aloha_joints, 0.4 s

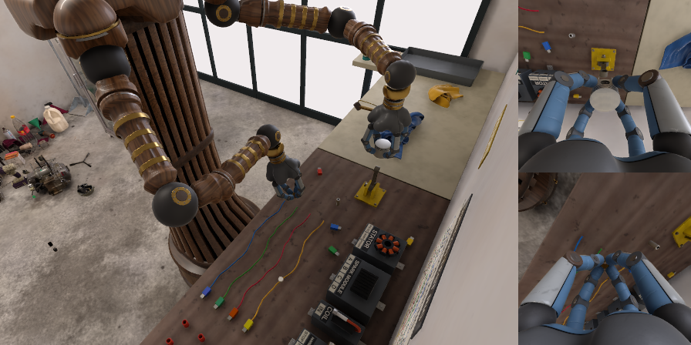R joints 27 65 -114 117 39 -79 104, 512 49 88, 28 11 -95, 96 -7 27, 12, tips 0 -15 178, 16 0 178, 0 17 178, -16 0 178. L joints 47 77 -90 92 76 -91 4, 736 276 256, 1 2 -100, -75 66 1, 47, tips 0 33 178, 33 0 178, 0 -33 178, -34 0 178. Torso joints 486. Base. Camera 945 -614 1016, -47 52 -71, 79 61 -8
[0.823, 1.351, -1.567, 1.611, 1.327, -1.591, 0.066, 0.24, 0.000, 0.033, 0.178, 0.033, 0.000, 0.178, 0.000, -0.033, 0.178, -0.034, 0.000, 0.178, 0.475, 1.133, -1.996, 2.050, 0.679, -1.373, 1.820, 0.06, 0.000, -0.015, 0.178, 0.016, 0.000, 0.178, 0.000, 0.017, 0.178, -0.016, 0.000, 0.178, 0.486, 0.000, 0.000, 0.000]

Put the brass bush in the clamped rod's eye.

[0.823, 1.352, -1.566, 1.612, 1.328, -1.592, 0.067, 0.16, 0.000, 0.021, 0.172, 0.015, 0.000, 0.170, 0.000, -0.016, 0.171, -0.015, 0.000, 0.169, 0.381, 1.059, -1.989, 2.064, 0.364, -1.491, 2.089, 0.00, 0.000, -0.007, 0.173, 0.006, 0.000, 0.173, -0.001, 0.005, 0.172, -0.004, 0.000, 0.172, 0.486, 0.000, 0.000, 0.000]
